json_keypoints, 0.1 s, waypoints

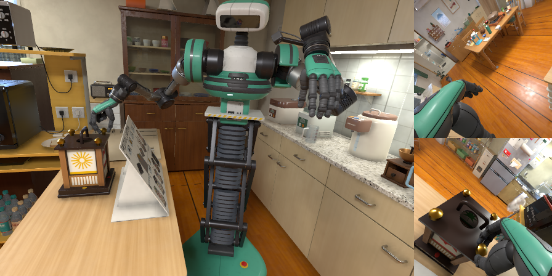R 251 -548 1065, 1 1 -100, 41 -91 0, 19, tips 14 29 124, 23 62 125, 6 64 125, -10 43 56, -22 42 51. L 535 168 1268, 0 0 -100, -100 0 0, 96, tips 15 12 123, 21 -106 124, 4 -106 125, -13 -107 122, -28 -104 102. Base. Camera 1145 -35 1367, -95 -8 -32, -10 99 6
{"right": {"points": [250.0, -548.3, 1184.9, 243.0, -529.8, 1064.9, 259.1, -565.3, 1064.9], "thumb": [14.2, 28.9, 123.8], "index": [23.4, 61.9, 125.2], "middle": [6.1, 64.0, 125.1], "ring": [-10.0, 43.2, 55.9], "little": [-21.8, 41.8, 50.5]}, "left": {"points": [534.7, 167.6, 1387.9, 476.5, 167.6, 1268.0, 592.5, 167.5, 1267.9], "thumb": [15.0, 12.0, 123.1], "index": [21.1, -105.6, 124.2], "middle": [4.0, -106.2, 125.3], "ring": [-12.6, -106.9, 121.5], "little": [-28.2, -104.4, 102.2]}, "base": [0.0, 0.0, 0.000]}

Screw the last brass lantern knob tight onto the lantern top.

{"right": {"points": [252.0, -548.8, 1184.5, 251.6, -535.9, 1064.6, 250.2, -561.3, 1064.5], "thumb": [16.2, 39.9, 121.2], "index": [23.0, 58.3, 123.8], "middle": [6.0, 58.3, 123.1], "ring": [-10.2, 43.4, 55.7], "little": [-21.4, 41.8, 50.5]}, "left": {"points": [535.0, 167.3, 1387.5, 477.0, 167.3, 1267.5, 593.0, 167.3, 1267.5]}, "base": [-0.2, 0.0, 0.000]}
